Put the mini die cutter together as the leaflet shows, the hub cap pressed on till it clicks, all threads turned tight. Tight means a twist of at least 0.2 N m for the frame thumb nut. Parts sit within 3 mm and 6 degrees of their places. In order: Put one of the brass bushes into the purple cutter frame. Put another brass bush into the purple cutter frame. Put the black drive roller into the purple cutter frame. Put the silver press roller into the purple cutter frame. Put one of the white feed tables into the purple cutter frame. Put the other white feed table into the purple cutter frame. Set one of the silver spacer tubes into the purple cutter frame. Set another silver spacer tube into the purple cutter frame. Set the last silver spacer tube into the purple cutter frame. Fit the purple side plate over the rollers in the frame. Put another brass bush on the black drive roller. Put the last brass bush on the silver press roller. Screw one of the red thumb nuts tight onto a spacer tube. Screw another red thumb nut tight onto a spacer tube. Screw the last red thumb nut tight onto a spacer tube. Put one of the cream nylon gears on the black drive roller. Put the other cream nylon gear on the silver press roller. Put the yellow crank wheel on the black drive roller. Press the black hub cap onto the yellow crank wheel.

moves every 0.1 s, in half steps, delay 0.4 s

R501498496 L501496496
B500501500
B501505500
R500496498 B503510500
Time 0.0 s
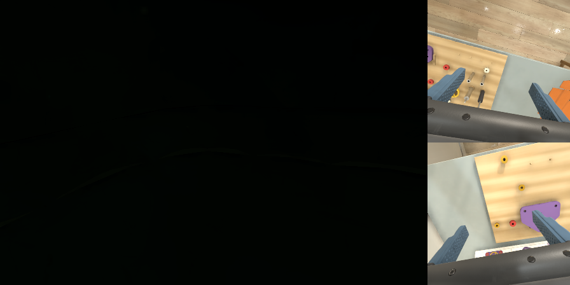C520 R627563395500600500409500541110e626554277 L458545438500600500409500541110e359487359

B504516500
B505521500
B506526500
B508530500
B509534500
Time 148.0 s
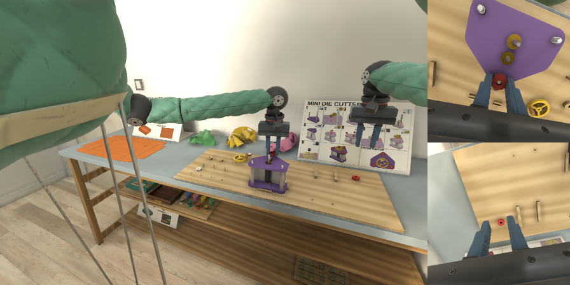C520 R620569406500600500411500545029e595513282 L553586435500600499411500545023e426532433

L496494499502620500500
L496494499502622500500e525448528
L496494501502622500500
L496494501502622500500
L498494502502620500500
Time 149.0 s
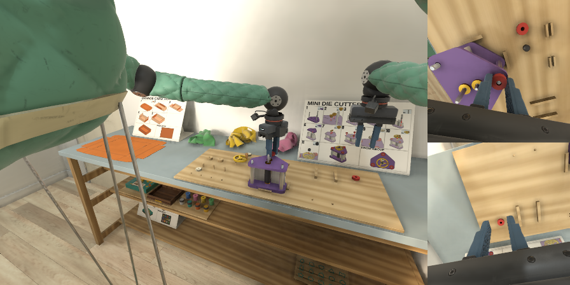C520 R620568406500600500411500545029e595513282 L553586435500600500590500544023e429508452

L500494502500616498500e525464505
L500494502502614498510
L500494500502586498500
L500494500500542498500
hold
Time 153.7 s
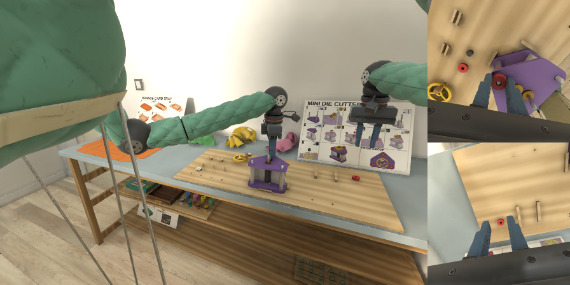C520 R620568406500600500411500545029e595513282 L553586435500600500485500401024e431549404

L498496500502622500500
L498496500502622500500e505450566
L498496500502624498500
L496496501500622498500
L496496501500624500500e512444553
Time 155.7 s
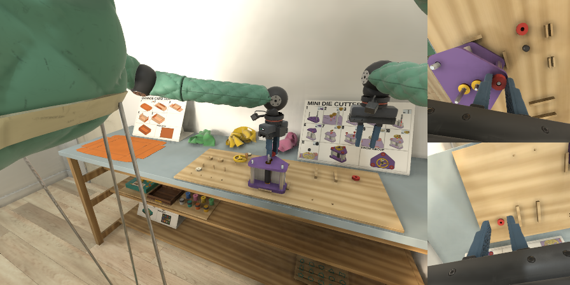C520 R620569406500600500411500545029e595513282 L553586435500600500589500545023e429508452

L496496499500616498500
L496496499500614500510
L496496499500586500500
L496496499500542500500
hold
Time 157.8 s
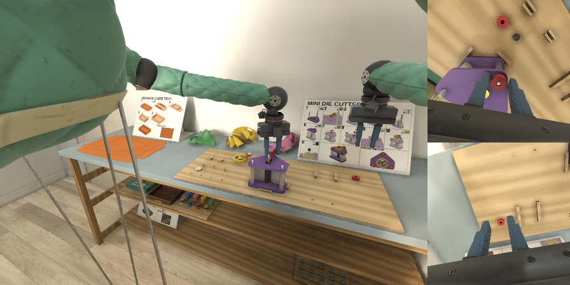C520 R620568406500600500411500545029e595513282 L553586436500600500598500519033e429504454

L498496498500380500500e510540463
L496498497500378500500
L496496499500380500500
L496498499500380500500e511542457
L498498500500378500500
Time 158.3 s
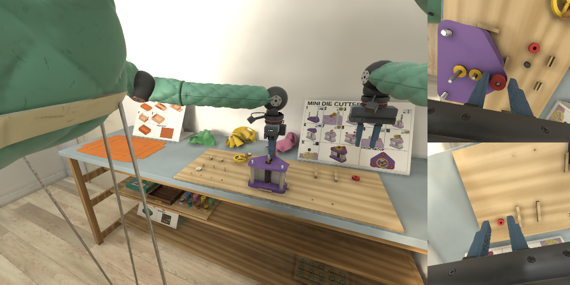C520 R620568406500600500411500545029e595513282 L553586436500600500532500595033e427515448

L498498500500382500500
L496498497500380500500e515540446
L496496497502378500500
L498496498502380500500
L498498498500382500500e522536441
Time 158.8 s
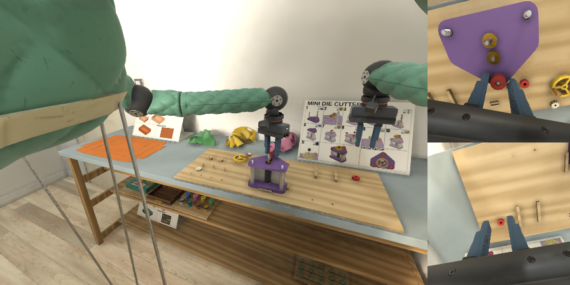C520 R620568406500600500411500545029e595513282 L553586436500600499429500570033e426527438

L498498498500378500500
L498498502502382500500
L498496498502378500500e528528432
L496496497502380500500
L498496498502406500467
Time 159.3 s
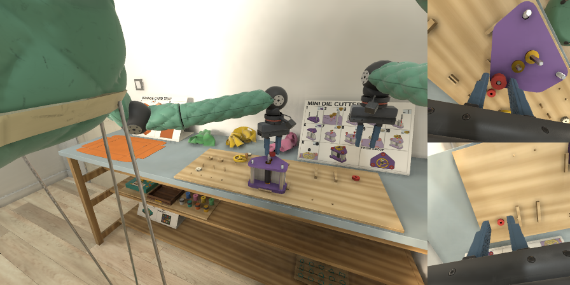C520 R620568406500600500411500545029e595513282 L553586435500600499406500467033e426540423

L496498497502452500500
L498496500
hold
hold
hold
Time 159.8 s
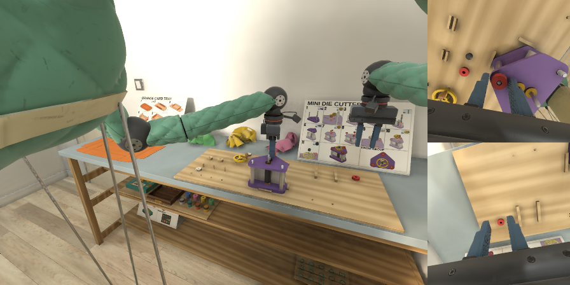C520 R620568406500600500411500545029e595513282 L553586435500600499480499402033e430549406

hold
hold
L498496500500550498500e503478537
L498496500500598498500
L496496501500618500500e497456577
L496496501502622500500
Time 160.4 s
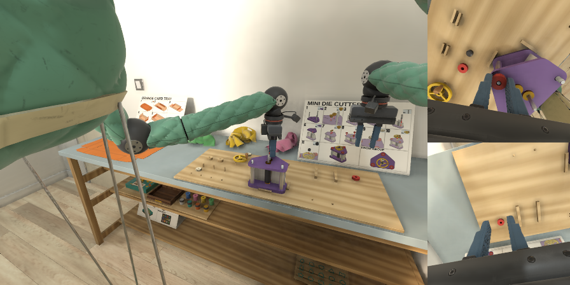C520 R620568406500600500411500545029e595513282 L553586435500600500485500401023e430549405

L496498499502622500500
L498498500502622500500e505448566
L496498499502622500500
L496498499500620500500
L496496499500624500500
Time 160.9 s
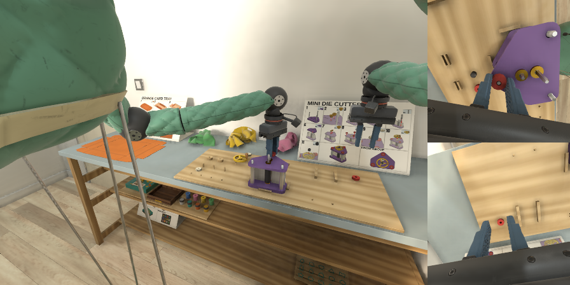C520 R620569407500600500411500545029e595513282 L553586435501600499414500450023e427543419

L496496499502622500500e515446548
L496496499502620500500
L496496499502620500500
L496496499500622500500e519448535
L496496499500622500500
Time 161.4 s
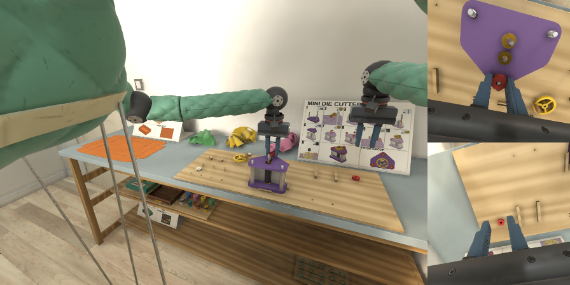C520 R620569406500600500411500545029e595513282 L553586435500600499417500555023e426531434

L496496499502622500500
L496496499502622500500e522452523
L496496501502622500500
L496496501502616500500
L496496501502616498500e523456517
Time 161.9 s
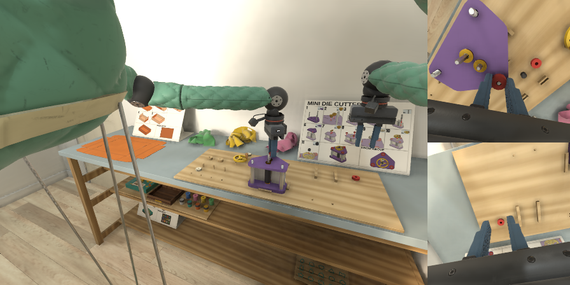C520 R620568406500600500411500545029e595513282 L553586435500600500511500599023e427518446

L496496501502614498500
L496496499502616500500
L496496499502616500500
L498496500502618498500
L496496499502616498500e525466505
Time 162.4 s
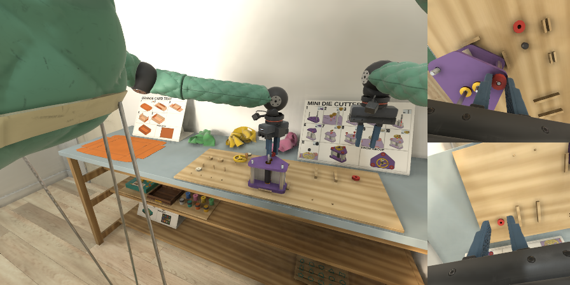C520 R620568406500600500411500545029e595513282 L553586435500600500593500537023e429507453

L496496499502616498500
L498496500500616500500
L498496500500592500510
L498496500500546498500
hold
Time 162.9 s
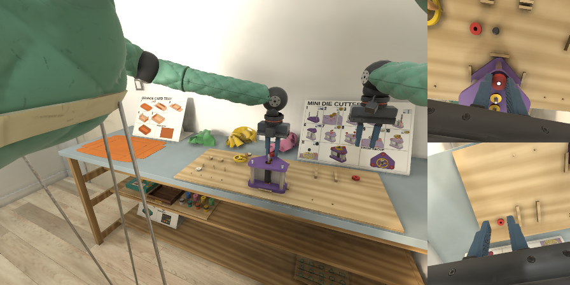C520 R620568406500600500411500545029e595513282 L553586435500600500578500438023e432497457

hold
L496496499502500500500
hold
L498496498500500500500
hold
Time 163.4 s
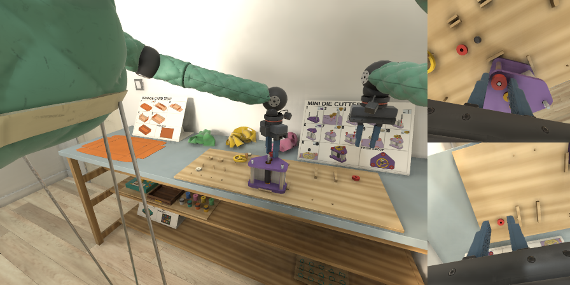C520 R620569406500600500411500545029e595513282 L553586435501600500537499407033e433493458

hold
hold
L496498499500454500500e511512488
L496498499500408500500
L496498499500388500500
L496498497500388500500
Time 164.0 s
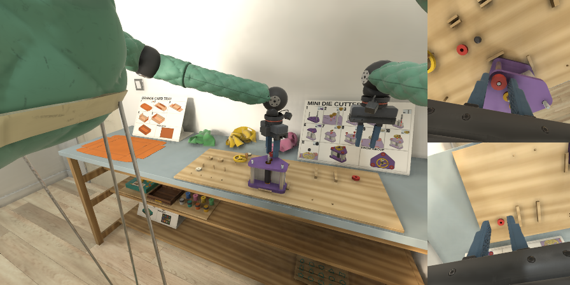C520 R620568406500600500411500545029e595513282 L553586435500600500537500407033e433493458

L498496498500386500500e504534478
L496496497500384500500
L498496500500386500500
L496500497500384500500e506538473
L498498498500382500500
